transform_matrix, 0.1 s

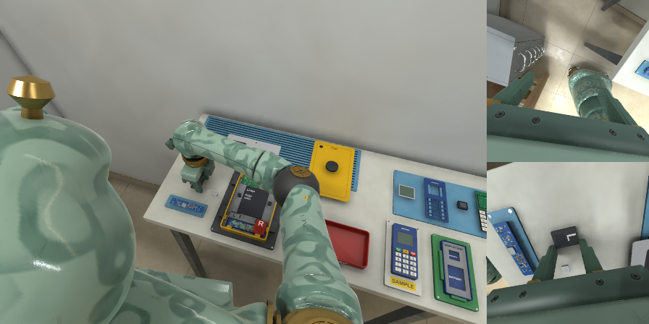R 496 32 14, -1 0 -100, 98 -18 -1, 39. L 388 323 132, 0 0 -100, 0 -100 0, 110. Base. Camera 64 -167 751, 58 9 -81, 14 -99 -1
right matrix: 0.176 0.984 -0.009 0.496 0.984 -0.177 -0.001 0.032 -0.003 -0.009 -1.000 0.014; gripper: 0.039
left matrix: 1.000 0.001 -0.001 0.388 0.001 -1.000 0.000 0.323 -0.001 0.000 -1.000 0.132; gripper: 0.110
base: 0.000 0.000 0.000

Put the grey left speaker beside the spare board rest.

right matrix: 0.178 0.984 -0.010 0.495 0.984 -0.178 -0.001 0.032 -0.003 -0.010 -1.000 0.014; gripper: 0.049
left matrix: 1.000 0.001 0.000 0.388 0.001 -1.000 0.001 0.323 0.000 -0.001 -1.000 0.132
